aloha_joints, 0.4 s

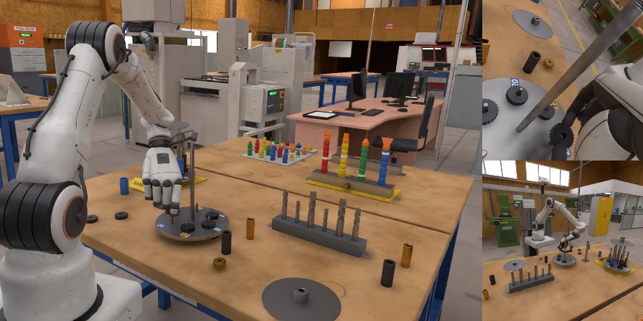R joints -11 34 92 -49 108 127, 538 20 65, 0 0 -100, -82 -57 0, 19, tips 24 39 155, 25 93 156, 9 64 89, -14 61 79, -31 59 72. Torso joints 496. Base. Camera -402 -498 539, 91 30 -28, 32 -95 3
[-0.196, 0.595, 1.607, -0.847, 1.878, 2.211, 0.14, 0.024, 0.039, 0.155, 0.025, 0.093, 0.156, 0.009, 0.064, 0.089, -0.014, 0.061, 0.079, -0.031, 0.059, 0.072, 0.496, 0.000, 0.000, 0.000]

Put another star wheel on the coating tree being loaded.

[-0.198, 0.598, 1.612, -0.842, 1.869, 2.220, 0.03, 0.025, 0.049, 0.151, 0.026, 0.083, 0.152, 0.009, 0.064, 0.089, -0.014, 0.061, 0.079, -0.030, 0.059, 0.073, 0.496, 0.000, 0.000, 0.000]
